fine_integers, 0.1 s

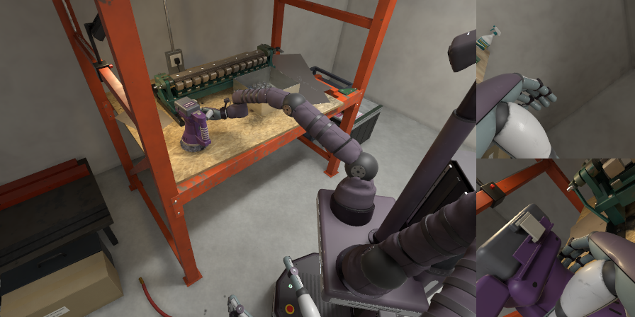R 806 -459 136, 59 79 -18, 80 -60 0, 102, tips 15 -17 140, 21 100 141, 4 99 140, -12 99 136, -28 100 121. L 385 379 415, 73 -68 8, -67 -73 -10, 114, tips 15 24 137, 21 -109 141, 4 -109 141, -13 -110 136, -28 -111 118. Camera 392 591 922, 13 -72 -68, -99 -17 -1
80596,-45861,13618,-18361,-9128,-15347,10188,1519,-1725,13965,2065,10022,14088,414,9904,14040,-1240,9940,13584,-2785,10000,12093,38472,37885,41461,16943,-7692,19150,11420,1504,2438,13741,2106,-10928,14061,397,-10931,14050,-1255,-10998,13595,-2804,-11108,11814

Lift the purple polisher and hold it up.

80687,-45859,13558,-18366,-9121,-15345,9968,1501,-1907,13920,2065,9609,14069,414,9398,14040,-1240,9434,13584,-2784,9579,12098,38495,37863,41463,16936,-7694,19160,11420,1504,2438,13741,2106,-10928,14061,397,-10931,14050,-1255,-10998,13595,-2804,-11108,11814
